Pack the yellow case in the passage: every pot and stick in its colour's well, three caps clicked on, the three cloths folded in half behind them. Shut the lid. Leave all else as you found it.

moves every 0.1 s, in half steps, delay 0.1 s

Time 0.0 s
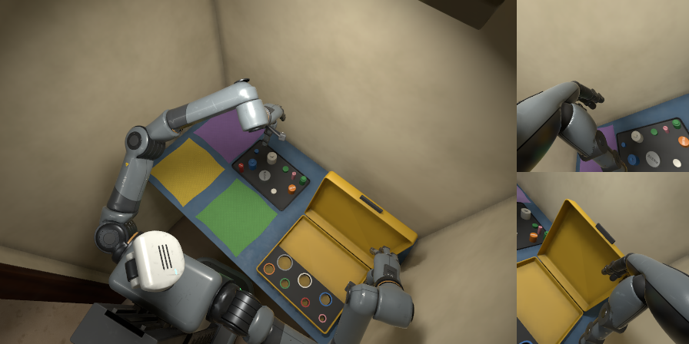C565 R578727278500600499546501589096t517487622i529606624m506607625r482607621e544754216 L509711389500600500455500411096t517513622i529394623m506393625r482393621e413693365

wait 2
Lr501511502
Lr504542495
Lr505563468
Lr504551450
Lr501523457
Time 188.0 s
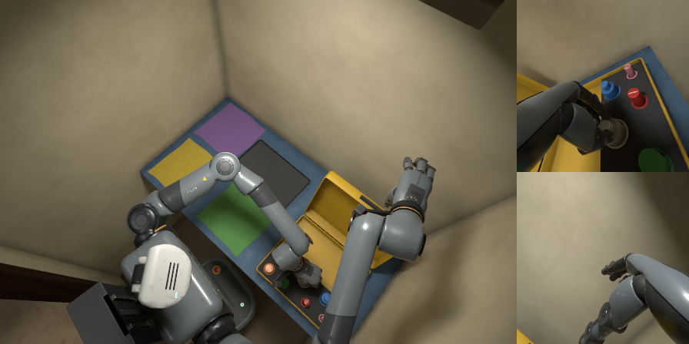C565 R586673323525588540547453575096t517487622i529606623m506607625r482607621e520677215 L542796279500600500407500535014t517468623i525437624m506438624r486457557e471714355

Lt502484495i499508498m500508497
Lt500501500i500501500m500501500
Li500499500m500499500
Lt500501500i500498500m500498500
Lt500501500i500498500m500498500
Lt500502500i500497500m500498500
Lt500509500i501491500m500491500r500501504
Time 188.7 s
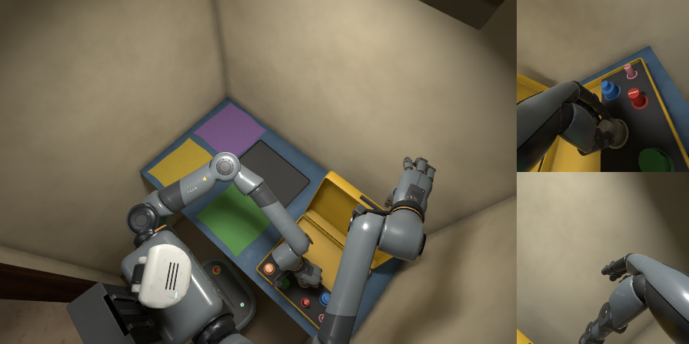C565 R586673323525588540547453575096t517487622i529606623m506607625r482607621e520677215 L542796279500600500406500535020t517472623i525434625m506435624r486457557e471714355

Li501493500r500502506
Lt500506500m500494500r500502507
Lt500502500r500501505
Lr500500504
hold
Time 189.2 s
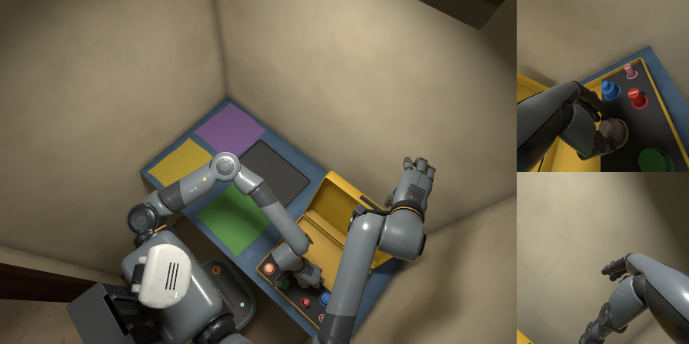C565 R586673323525588540547453575096t517487622i529606623m506607625r482607621e520677215 L542796279500600500406500535036t517480623i526427625m506427624r487460565e471714355

hold
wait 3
L500496500
L500490500
L500482500
L499472502
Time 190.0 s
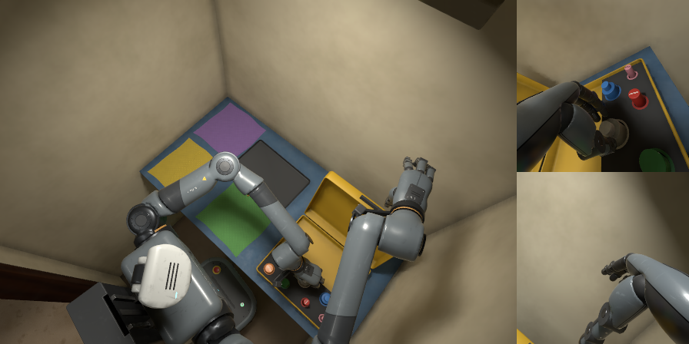C565 R586673323525588540547453575096t517487622i529606623m506607625r482607621e520677215 L542794279500600500406500535036t517480623i526427625m506427624r487459566e471713355

L499464502
L500462500
L500468500
L500476500
L500486500
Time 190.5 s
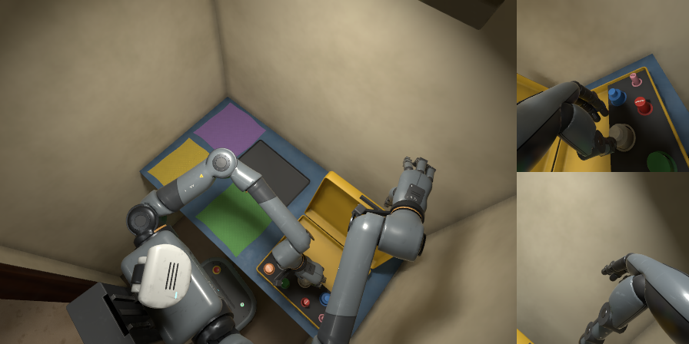C565 R586673323525588540547453575096t517487622i529606623m506607625r482607621e520677215 L542786279500600500406500535036t517480623i526427625m506427624r487459566e469709356

L500494500
hold
hold
B500500505
B500500519
R499500502 L499500502 B500500538
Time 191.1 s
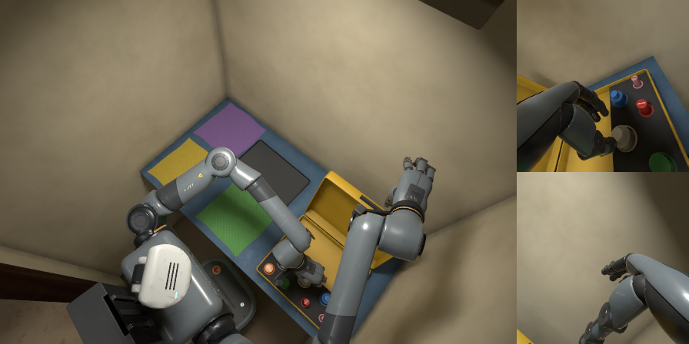C565 R586673323525588540547453575096t517487622i529606623m506607625r482607621e520677215 L542785280500600500406500535036t517480623i526427625m506427624r487459566e469709357

R496500507 B500500552
B500500554
B500500544
B500500524
R505498491
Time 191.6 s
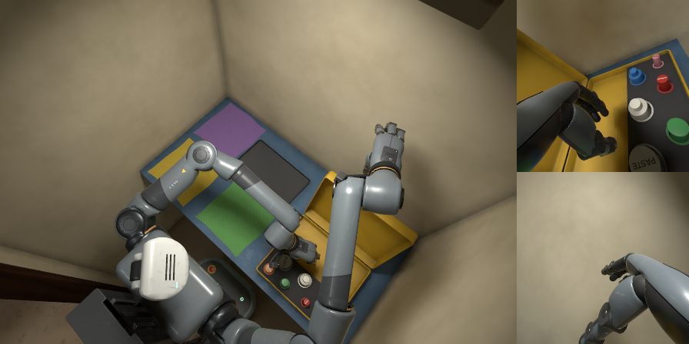C565 R573673349518588543534453582096t517487622i529606623m506607625r482607621e526677231 L537785299500600499402500520036t517480623i526427625m506427624r487459566e453709362

R506498490
hold
L500500500
hold
hold
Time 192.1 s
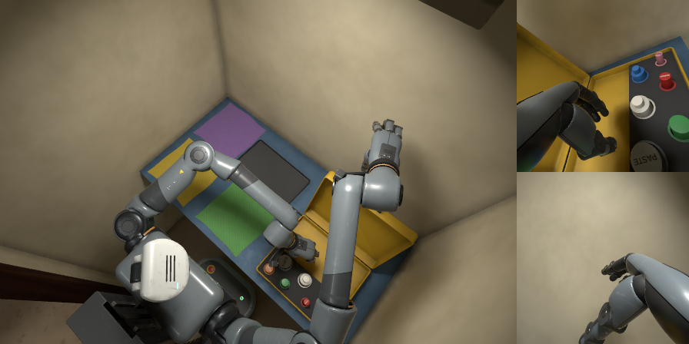C565 R573672349518588543534453582096t517487622i529606623m506607625r482607621e527677232 L537785299500600500402500519036t517480623i526427625m506427624r487459566e452709362

hold
hold
R501500498
R501500496 B500500502
R502500494500502500500 L497500503 B500500504
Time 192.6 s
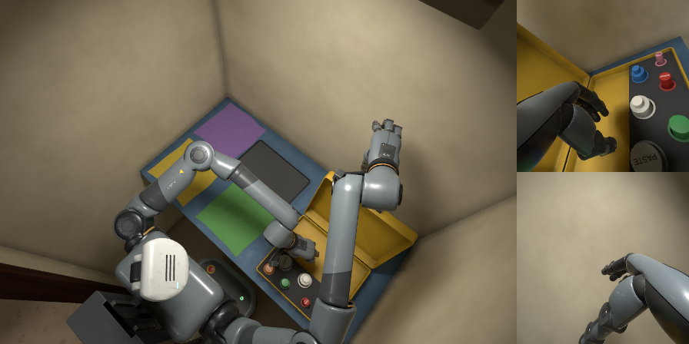C565 R573672349518588544533453582096t517487622i529606623m506607625r482607621e527677232 L537785299500600500402500519036t517480623i526427625m506427624r487459566e452709362

R504500493 L499500504 B500500507
R504498493 L498500506500498500500 B500500509
R505498491500502500500 L496500507 B500500511
R506498487 L496500507500498500500 B500500512
R509500481500504500500 L496500507500498500500 B500500514
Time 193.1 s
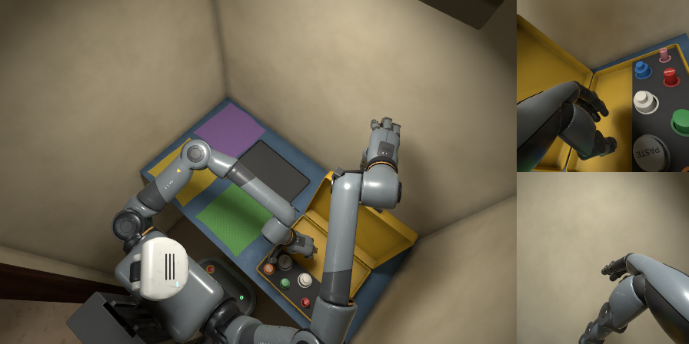C565 R572673351517588544532453582096t517487622i529606623m506607625r482607621e528678233 L535785303500600500401500515036t517480623i526427625m506427624r487459566e448708364

R513500477500504500500 L498500506500498500500 B500500515
R515500476500506500500 L498500506 B500500517
R518500473500506500500 L498500506500498500500 B500500518
R518498470500506500500 L498498506 B500500520
R519498466500506500500 L498498506 B500500520
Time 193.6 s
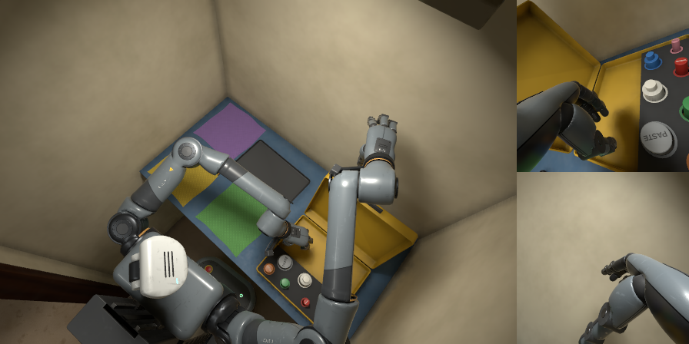C565 R571672354516588544531453582096t517487622i529606623m506607625r482607621e531679234 L532785312500600500400500507036t517480623i526427625m506427624r487459566e440708366

R522500463500508500500 L497500503500498500500 B500500521
R524500460500508500500 L497500503 B500500522
R526500459498508499500 L497500503 B500500524
R526500459498508499500 B500500524
R525500456499508502500 L497500503 B500500525
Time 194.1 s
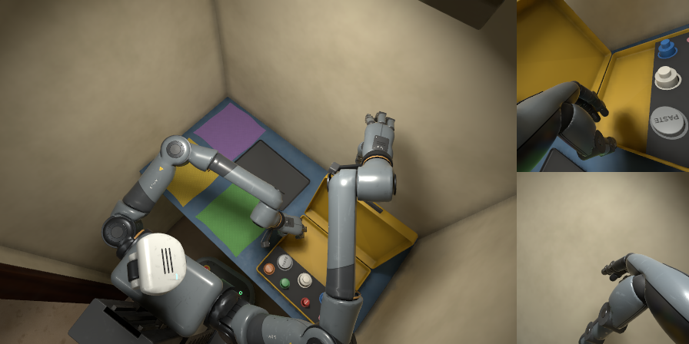C565 R570672355516588544530453583096t517487622i529606623m506607625r482607621e534682235 L527785320500600500400500499036t517480623i526427625m506427624r487459566e432708367

R527498454500508500500 B500500524
R530500454500510500500 B500500524
R531500453500510500500 B500500524
R528500453498510499500 B500500524
R528500453498510499500 B500500524
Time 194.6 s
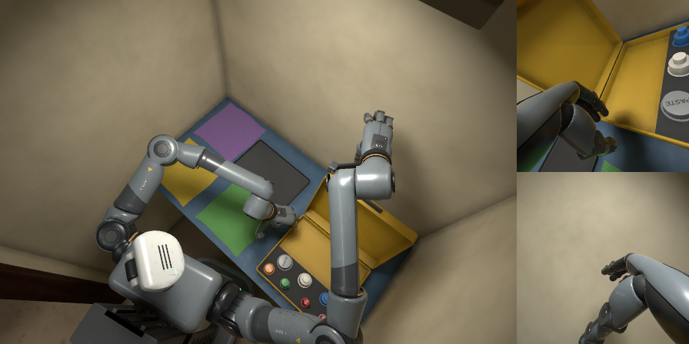C565 R570672356516588545530452583096t517487622i529606623m506607625r482607621e541689238 L520785330500600500401500489036t517480623i526427625m506427624r487459566e420708367

R528500456499508502500 B500500523
R528498456499508502500 L501500498 B500500523
R528500456500510500500 B500500522
R528500456500510500500 L501500498 B500500521
R527500457498508499500 L503500497 B500500519
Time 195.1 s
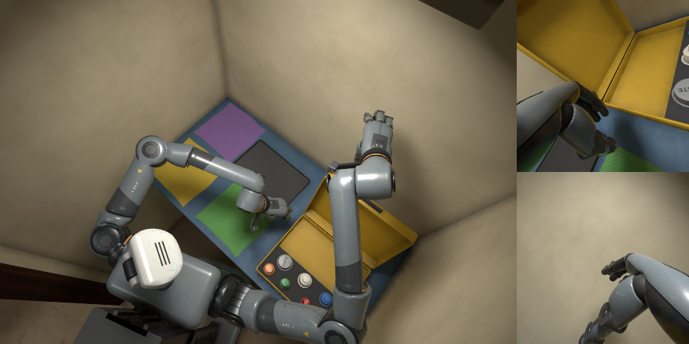C565 R569673356516588545530453583096t517487622i529606623m506607625r482607621e547696242 L514785338500600500402500480036t517480623i526427625m506427624r487459566e412708366

R524498460498508499500 L504498495 B500500518
R523498462500508500500 L502498494500502500500 B500500517
R520500465500506500500 L501500496 B500500515
R521500467500506500500 L503500497 B500500513
R519500469500506500500 L505500497500502500500 B500500511
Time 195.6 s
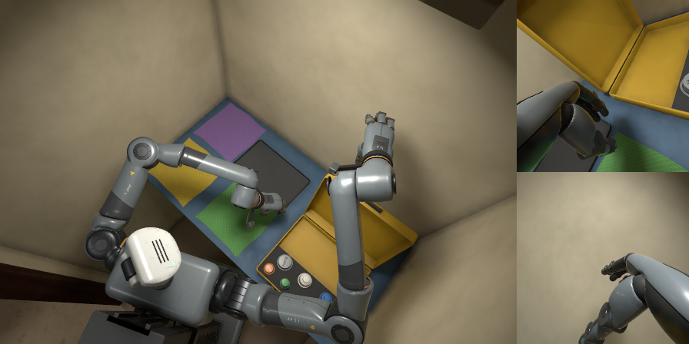C565 R570672355516588545530453583096t517487622i529606623m506607625r482607621e550702246 L511785342500600500403500476036t517480623i526427625m506427624r487459566e407708365

R518500473500506500500 L504500495 B500500510
R514500478497504500500 L504500495 B500500508
R512498481497504500500 L504500495 B500500506
R509498484500504500500 L504500495500502500500 B500500504
R506500487 L504500495
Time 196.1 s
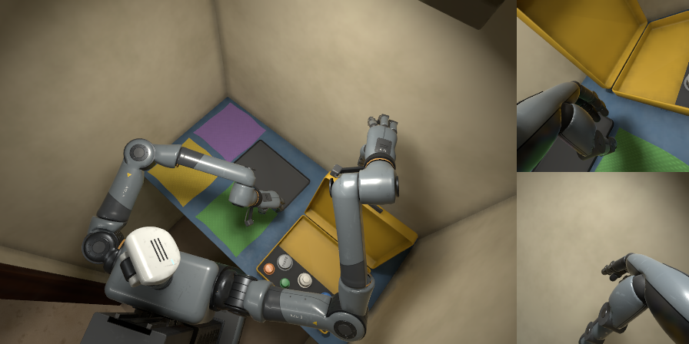C565 R571672353517588544532453583096t517487622i529606623m506607625r482607621e552706249 L509785343500600500404500473036t517480623i526427625m506427624r487459566e405708364

R506502490500502500500 L505500494500502500500
R505500491 L505500494
R502498494 L503500497500502500500
L501498498
R498500499
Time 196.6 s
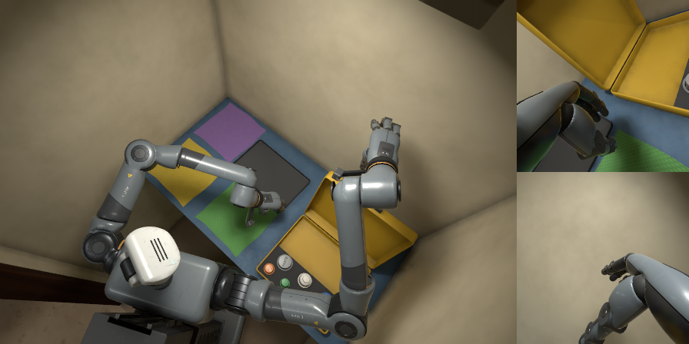C565 R573672351517588544533453582096t517487622i529606623m506607625r482607621e553708249 L510785342500600500403500475036t517480623i526427625m506427624r487459566e406709363

hold
hold
hold
L500498500
L500494500
Re504500498 L500488500e500488500
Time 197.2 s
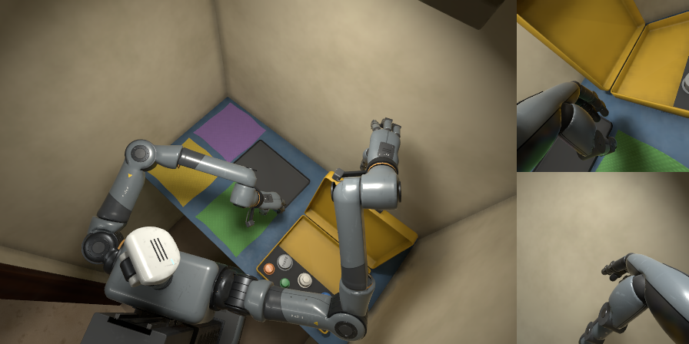C565 R573672350517588544533453582096t517487622i529606623m506607625r482607621e553709249 L510784342500600500403500475036t517480623i526427625m506427624r487459566e406709363

R500502500e505500497 L500484500e500482500
Re507498495 L498480499e500476500
Re507498495 L498474499e500474500
Re507496495 L500468500e500468500
Re507496492 L500466500e500466500
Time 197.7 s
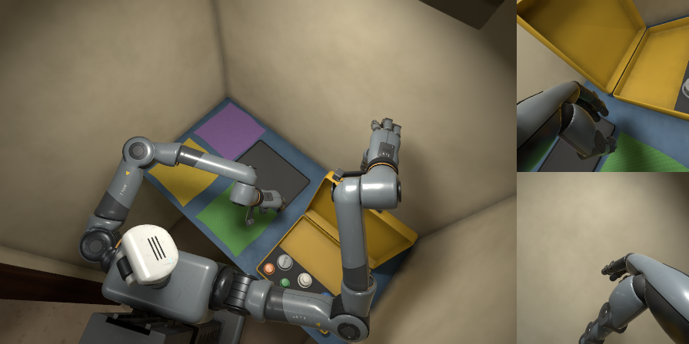C565 R573673350517588544533453582096t517487622i529606623m506607625r482607621e554708248 L510779342500600500403500475036t517480623i526427625m506427624r487459566e406704363

Re507494492 L500464500e500462500
Re505494491 L500460500e500460500
Re504494493 L500458500e500458500
Re502492491 L500456500e500458500
Re502492491 L499456502e500458500
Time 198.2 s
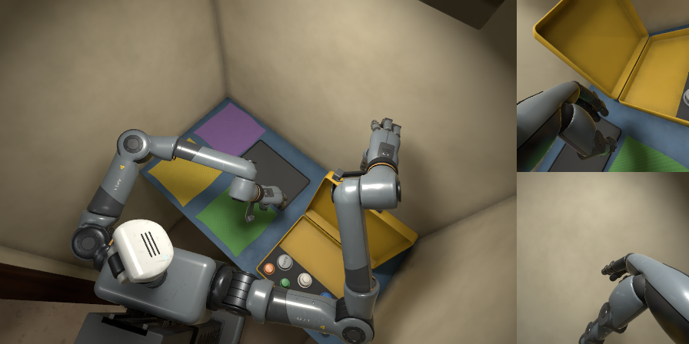C565 R573673350517588544533453582096t517487622i529606623m506607625r482607621e555707246 L510769342500600500403500475036t517480623i526427625m506427624r487459566e406694363

Re501490490 L497456500e499458502
R500500500e501490490 L498456499e500456500
Re498490490 L500458500e501456498
Re498490490 L500462500e501462498
Re498490490 L500464500e500464500
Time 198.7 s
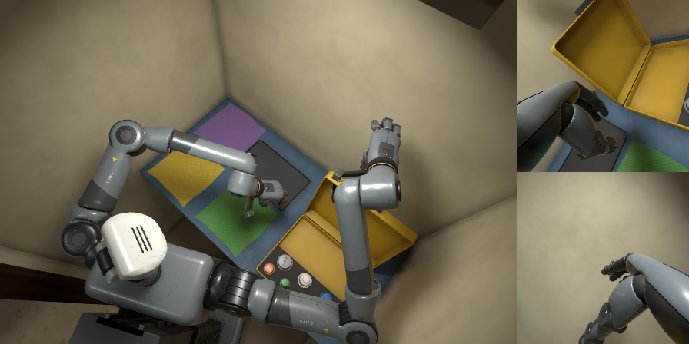C565 R572673350517588544532453582096t517487622i529606623m506607625r482607621e555704243 L510756342500600500403500475036t517480623i526427625m506427624r487459566e406680363

Re497488492 L500466500e502466501
R500498500e497490492 L500470500e502470501
Re498492493 L498476499e500476500
R500500500e498494496 L500482500e500482500
Re498494496 L500486500e500486500
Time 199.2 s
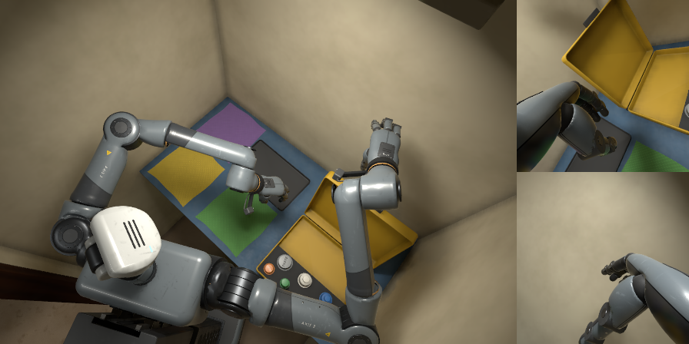C565 R573673350517588544532453582096t517487622i529606623m506607625r482607621e555701241 L510749342500600500403500475036t517480623i526427625m506427624r487459566e406673363

L500490500e500490500
hold
hold
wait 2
L500498500498500499500
L499498502495500496500
